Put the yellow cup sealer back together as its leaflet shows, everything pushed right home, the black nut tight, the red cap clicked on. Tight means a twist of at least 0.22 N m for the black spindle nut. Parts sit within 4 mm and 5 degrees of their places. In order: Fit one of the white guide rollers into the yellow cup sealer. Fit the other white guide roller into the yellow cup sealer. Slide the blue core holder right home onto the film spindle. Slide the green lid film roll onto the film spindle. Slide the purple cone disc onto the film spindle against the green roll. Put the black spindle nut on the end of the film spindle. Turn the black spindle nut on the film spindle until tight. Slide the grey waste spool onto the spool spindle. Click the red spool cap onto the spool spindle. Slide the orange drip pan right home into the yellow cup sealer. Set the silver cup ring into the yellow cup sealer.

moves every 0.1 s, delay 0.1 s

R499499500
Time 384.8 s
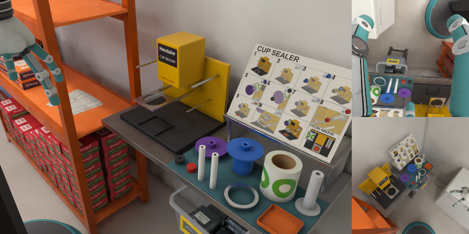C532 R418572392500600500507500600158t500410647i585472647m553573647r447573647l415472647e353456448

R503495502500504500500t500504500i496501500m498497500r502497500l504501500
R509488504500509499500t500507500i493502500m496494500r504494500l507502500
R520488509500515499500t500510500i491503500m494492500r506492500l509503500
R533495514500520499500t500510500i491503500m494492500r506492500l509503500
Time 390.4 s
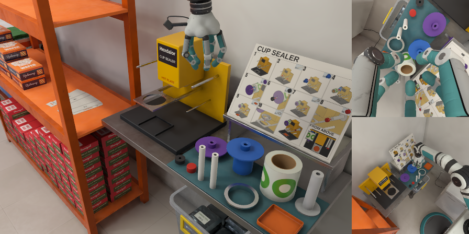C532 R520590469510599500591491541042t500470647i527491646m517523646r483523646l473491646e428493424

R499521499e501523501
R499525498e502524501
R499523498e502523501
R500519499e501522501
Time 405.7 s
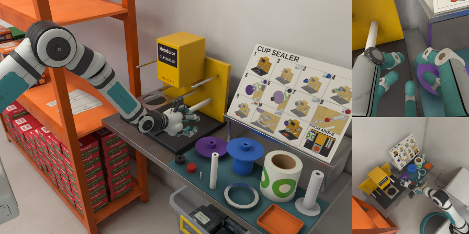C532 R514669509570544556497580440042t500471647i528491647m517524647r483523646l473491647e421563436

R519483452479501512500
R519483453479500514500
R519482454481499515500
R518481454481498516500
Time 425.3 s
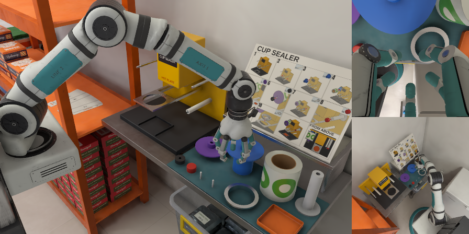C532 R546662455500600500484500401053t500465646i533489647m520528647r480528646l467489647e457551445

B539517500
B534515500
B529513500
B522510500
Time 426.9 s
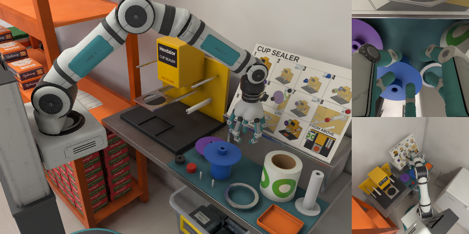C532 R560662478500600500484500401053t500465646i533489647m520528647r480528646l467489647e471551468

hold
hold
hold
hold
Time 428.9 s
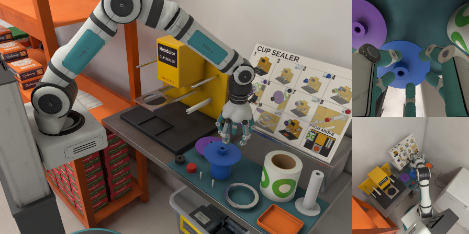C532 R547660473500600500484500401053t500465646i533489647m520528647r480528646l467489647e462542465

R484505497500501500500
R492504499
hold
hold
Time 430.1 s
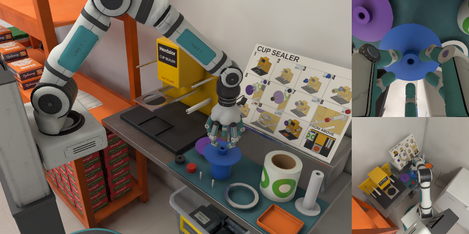C532 R540662471500600500483500401053t500465646i533489647m520528647r480528646l467489647e457539465

hold
hold
hold
hold
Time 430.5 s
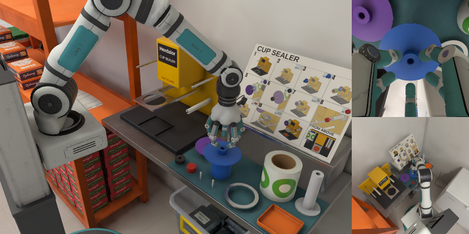C532 R540662471500600500483500401053t500465646i533489647m520528647r480528646l467489647e457539465

hold
R499509499
R500518500
R500521500
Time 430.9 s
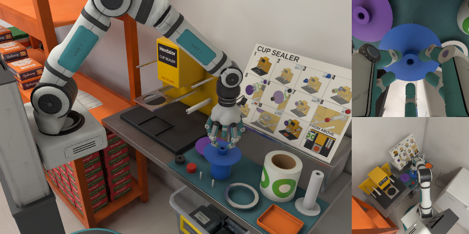C532 R540663471500600500483500401053t500465646i533489647m520528647r480528646l467489647e458539465

R500519500
R499511500
hold
R499499500
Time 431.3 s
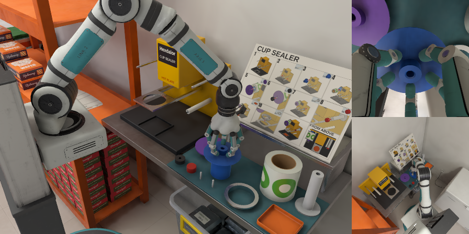C532 R540671471500600500483500401053t500465646i533489647m520528647r480528646l467489647e462543465

Rt500501500i498501500m499498500r500499500l502501500
Rt500505500i495502500m497495500r503496500l506502500
Rt500508500i492503500m495493500r505494500l509503500
Rt500510501i490503500m494491500r506492501l511504500
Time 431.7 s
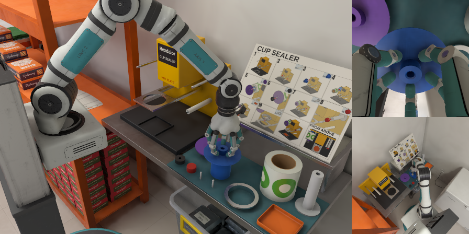C532 R540671472500600500483500401050t500467646i532490647m519527647r480527646l469490647e462543465

Rt500511500i489503499m493491499r507491500
Rt500505500i494502500m496495500r503496500l506502500
Rm499498499l503501499
Rt500508495i490503494m492490493r508489493l513505493
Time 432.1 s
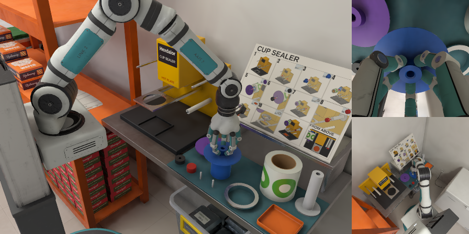C532 R540671472500600500483500401033t500477647i522493647m514520648r485521648l477492648e462543465

Rt500516491i479507487m486481486r514480486l523508486
Rt500521488i473509481m482476481r518475481l529510480
Rt500520489i474508483m482477482r517476482l528510481
hold
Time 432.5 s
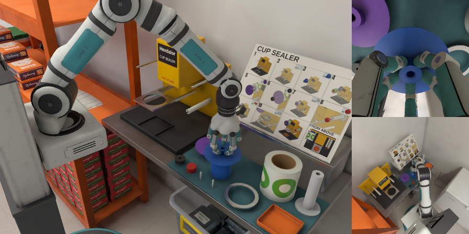C532 R540671472500600500483500401030t500478646i521494646m514518646r486520646l479493647e462543465

R499497499t500519489l527510482
R499491499
R499485500
R499481500
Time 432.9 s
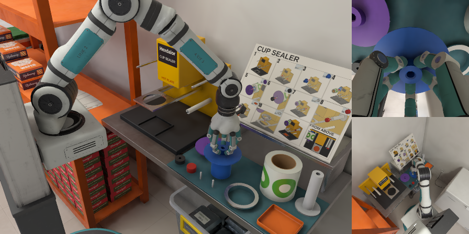C532 R540670471500600500483500401030t500479646i521494646m514518646r486519646l479493646e461542465

R499481500
R499488500
hold
hold
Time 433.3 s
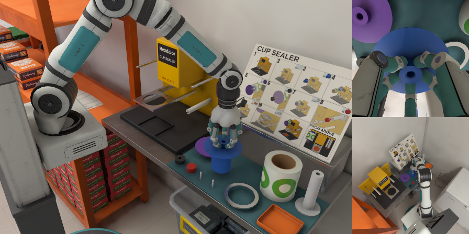C532 R540664472500600500483500401030t500479646i521494646m514518646r486519646l479493646e458540465

hold
hold
R499498499
hold
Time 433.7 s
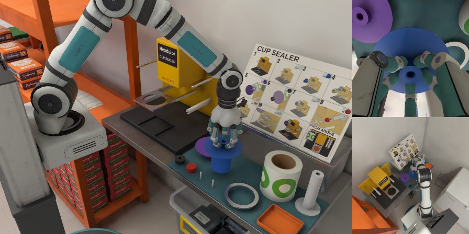C532 R540664472500600500483500401030t500479646i521494646m514518646r486519646l479493646e458540465

hold
Rm481478482r518477482
hold
R499498500500500497500
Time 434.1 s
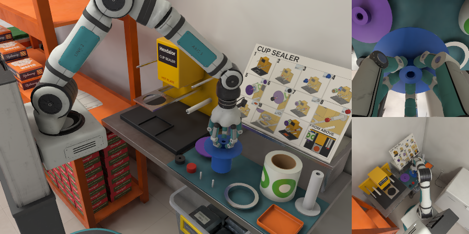C532 R540664471500600500483500401030t500479646i521494646m514518646r486520646l479493646e458540465

R498496500499500491500
R496494500499500485500
R496493501500501480500
R495494502501501477500
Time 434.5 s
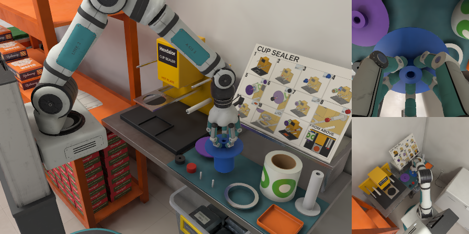C532 R540663472513599499483501401030t500479646i521494646m514518646r486520646l479493646e453536465

R494495502502500476500
R494497501503499480500
R496499500503499488500
R498501499502500493500
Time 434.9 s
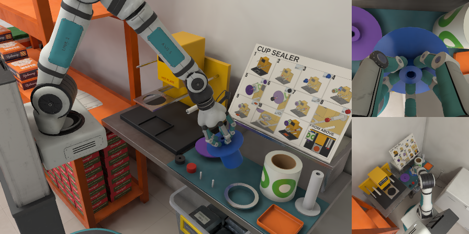C532 R539661473545590502485510402030t500479646i521494646m514518646r486520646l479493646e442530464

R499501497500500494500i474507484r518477483l527511482
R498501497501500494500
R496500501502500495500
R495501502503499495500
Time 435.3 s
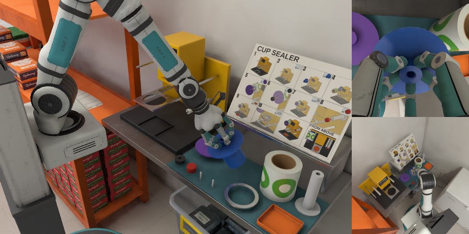C532 R539662472553585504486514402030t500479646i521494646m514518646r486520646l479493646e441530464

R497501500503499494500
R497504496505499491500
R495508493509499487500
R493512491513499485500
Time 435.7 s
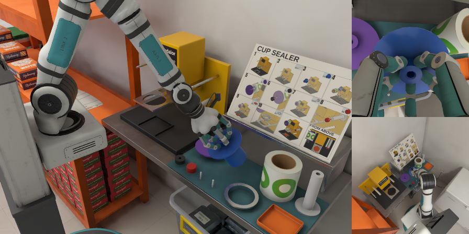C532 R538663472561579509489520403030t500479646i521494646m514518646r486520646l479493646e442530463

R492515490516499485500
R492517489519498486500
R493519487522497488500
R493521486523497490500
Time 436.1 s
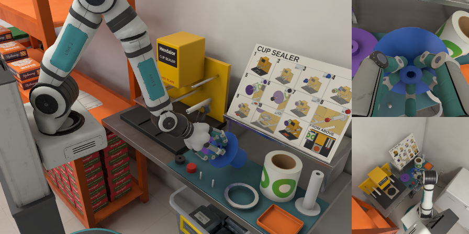C532 R535669469575560527497544410030t500479646i521494646m514518646r486520646l479493646e453536456

R493522487523496492500
R495521490521496493500
R497518493516496495500
R498515496510497496500
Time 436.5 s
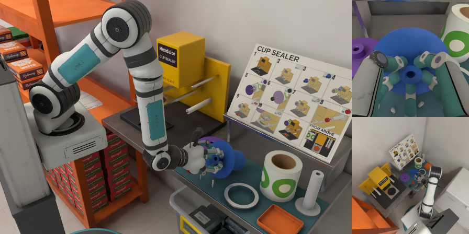C532 R533679464579538548508571430030t500479646i521494646m514518646r486520646l479493646e470554439

R498513499
R498509500501499499500
hold
R499502500t500519490i473507483m480478482l526512482
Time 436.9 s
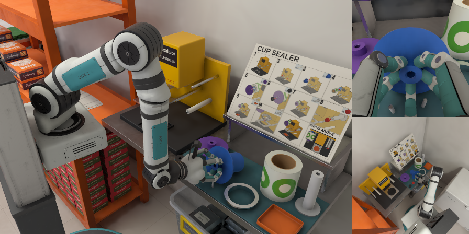C532 R533684463579531553513577437030t500478646i521493646m514518646r486520646l479493646e475564433

hold
Rt500518490i474507484m481479483r517479484l525511483
Rt500509496i487504494m490490494r508489494l513506494
Rt500500499i500501500m500500501r500500501l501500500
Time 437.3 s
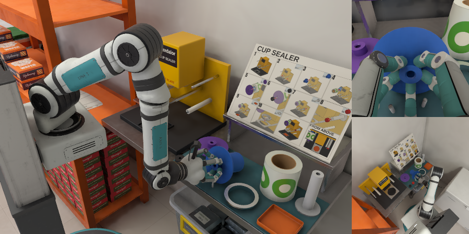C532 R533684463579530554513577437030t500478646i521493646m514518646r487519646l479493646e475564433

Rt500499500i501500500m500501500r500501500l499500500
hold
Rt500500499i500500499m500501499r499501499l499501499
Rt500500499i500500499m500501499l499500499
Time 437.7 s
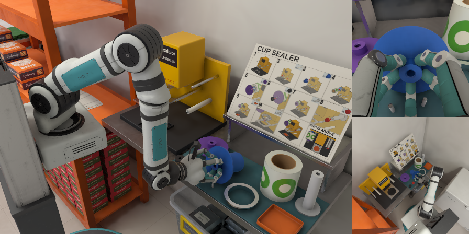C532 R532685463579530554513577437033t500475647i524492647m516519647r486520647l478492647e476564433

Rt500496499i504499499m503505499r497504500l494499499
Rt500492500i508498500m504507500r495507501l491498500
Rt500491500i508498500r496505501
Rt500495500i505499500r497503500
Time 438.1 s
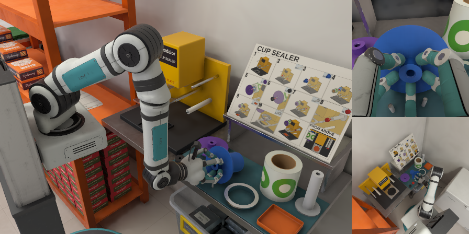C532 R533685463579531554513577437042t500471646i527491646m518523646r484524646l473491646e476564433

Rt500499500i501500500l499499500
hold
hold
hold
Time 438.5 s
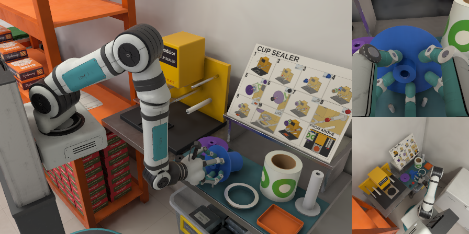C532 R533685463579531553513577437050t500467646i532490646m520526646r481527646l469490646e476564433

hold
hold
hold
hold
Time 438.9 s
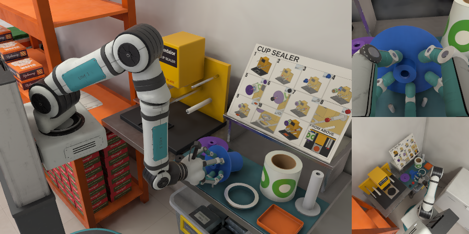C532 R533685463579531553512577437050t500467646i531490646m520526646r481527646l469490646e476564433

hold
hold
hold
hold
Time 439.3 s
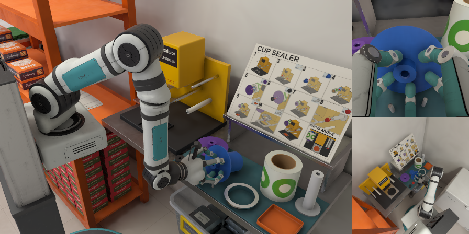C532 R533685463579531553512577437050t500467646i531490646m520526646r481527646l469490646e476564433

hold
hold
hold
hold
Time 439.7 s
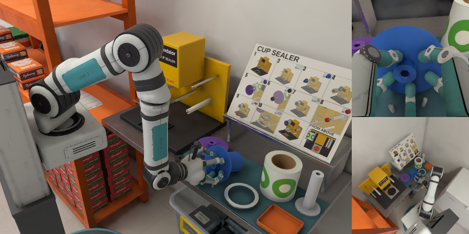C532 R533685463579531553512577437050t500467646i531490646m520526646r481527646l469490646e476564433

hold
R490496494
R482491489499501501500t500498500i502499500m501502500r498502500l497499500
R482485489495503506500t500494500i506498500m503505500r496505500l494498500
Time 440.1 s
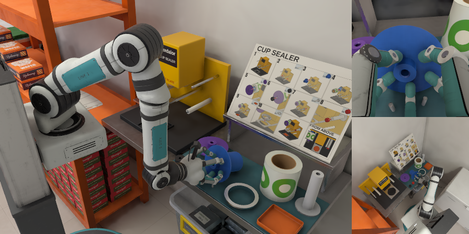C532 R531684462579531553512577437050t500467646i531490646m520526646r481527646l469490646e475563432

R487480494490505510500t500491500i509497500m505508500r495507500l491497500
R495475500486506512500t500489500i511496500m506509500r494509500l490497500
R502473506484506512500t500489500i511496500m507510500r493509500l489497500
R507472509484507513500t500489500i511496500m507510500r493510500l489497500
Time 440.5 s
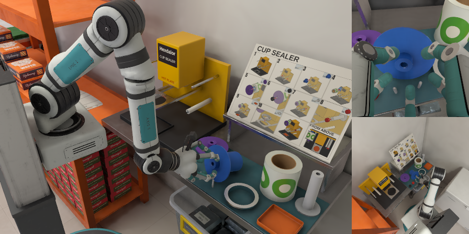C532 R526677459577548543499568427067t500458646i539487646m524533646r476533647l461487646e462547438

R511471511484508513500t500489500i511496500m507510500r493510500l489496500
R514472512486508514500t500489500i511497500m507509500r493510500l489496500
R516475513488509515500t500489500i511497500m507509500r493510500l488496500
R514481511491509513500t500489500i511497500m507509500r493510500l488496500
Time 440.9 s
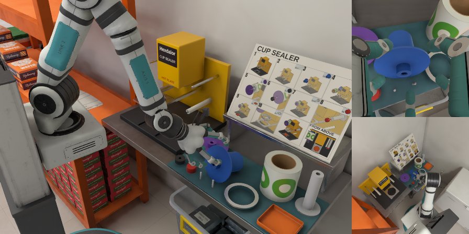C532 R530665463569570521478547415095t500444646i552483647m532545647r468545647l448483647e443531456

R510488509495507510500t500489500i512496500m507510500r493509500l488496500
R508493507496506508500t500489500i512496500m507510500r493509500l489497500
R509493504496506507500t500489500i511496500m507510500r493509500l489497500
R509493504497506507500t500491500i509497500m506508500r494508500l491497500
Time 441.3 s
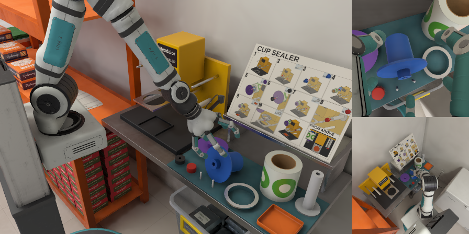C532 R535660467558581506462533414123t500430646i566479647m541556647r459556647l434478647e437528462

R513493507497508512500
R518494512496512518500
R521497514496514521500
R521501512496514521500
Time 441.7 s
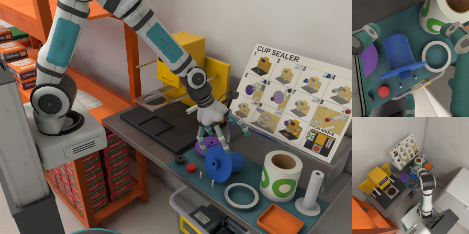C532 R541657470542591494445520419142t500421647i575476647m546564647r454564647l425476647e442530465

R519505509497514522500
R516509507497514523500
R512512505498513522500
R508514502498512521500
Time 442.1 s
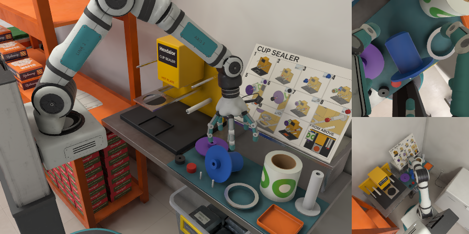C532 R549660475506598484426494433142t500421647i575476647m547564647r453564647l425476647e461542470

R504512500499510517500
R501509499499507513500
R499504498500504508500
hold
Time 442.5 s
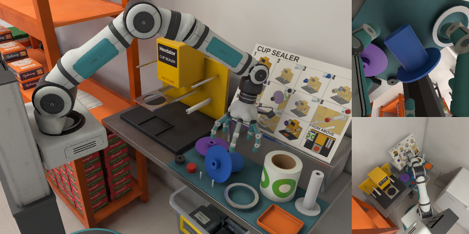C532 R551665476478596483422472445142t500421647i575476647m547564647r453564647l425476647e475557472

hold
hold
R499500500
hold
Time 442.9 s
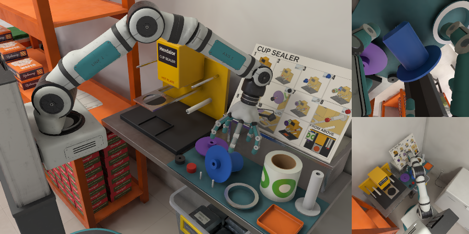C532 R550666475475595483422470446142t500421647i575476647m546564647r453564647l425476647e477559472

hold
R497510501500502500500
R496520502500504500500
R495522500
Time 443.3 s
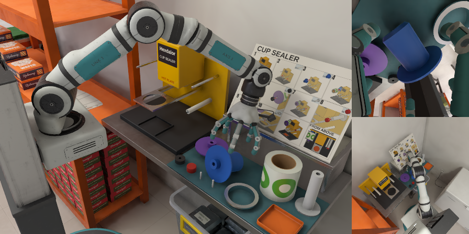C532 R550668476475595484421470447142t500421647i575476647m547564647r453564647l425476647e477560472

R494518498
R494516496
R495515496
R495516497
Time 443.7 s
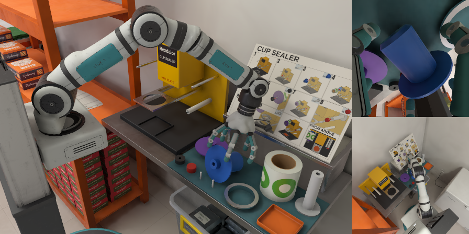C532 R548677475474595484420469448142t500421647i575476647m546564647r453564647l425476647e479562472

R494515497
R496509498
hold
hold
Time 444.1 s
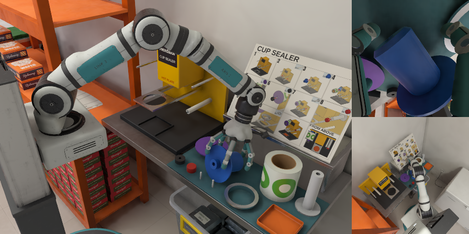C532 R546683474474595484420470448142t500421647i575476647m547564647r453564647l425476647e480564472

Rt500504500i499500500m499499500r501499500l501500500
Rt500507500i496501500m497497500r503497500l504501500
Rt500510500i493502500m495494500r505494500l507503500
Rt500510500i490503500m494492500r506492500l510503500
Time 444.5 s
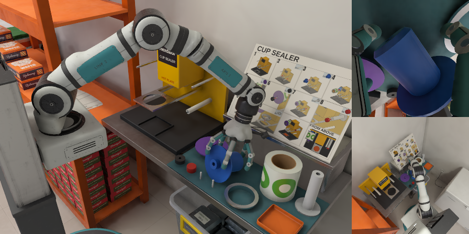C532 R546683474474595484420470448138t500425647i574476647m546563647r454563647l426476647e480564472

Ri489504500m494491500r506491500l511504500
Rt500504500i489504500m494491500r506491500l511503500
Rt500503500i490504500m494491500r506491500l511503500
Rt500496501i489503500m501501500r507491500l511503500
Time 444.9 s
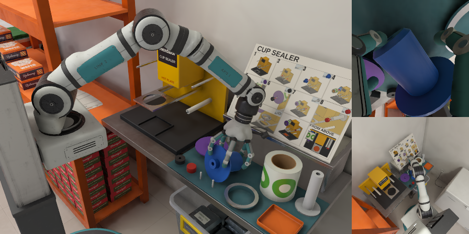C532 R546683474474595484420470448116t500434647i562480647m539554647r461553647l438480647e480564472

Rt500493500i489503500r499501500l511504500
Rt500504501i494502500m496493500r503495500l506502500
Rt500518499i483506496m485479497r513482497l517506496
Rt500529497i471509491m476467492r522469492l529510491
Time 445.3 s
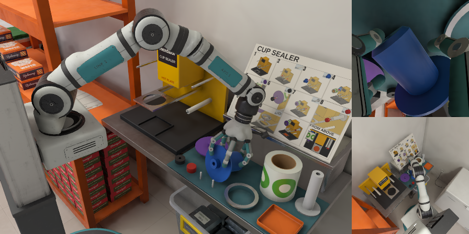C532 R546683474474595484420470448116t500430647i550484647m538553647r464550647l450484647e480564472

Rt500530496i471509490m478468491r522468490l528510490
Rt500532496i484505495m485473493r517470491l516505494
R499498500t500531497m487473493r514471492l516504495
R499491500r513470492
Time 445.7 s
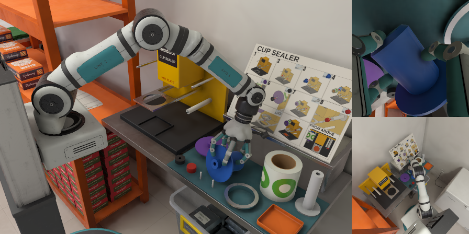C532 R546683474474595484420470448103t500432647i537488644m530546646r470546646l464489643e480564472

R499483500m488472493
R499478499
R499479499i484504494m489472493r512469491
R499486500
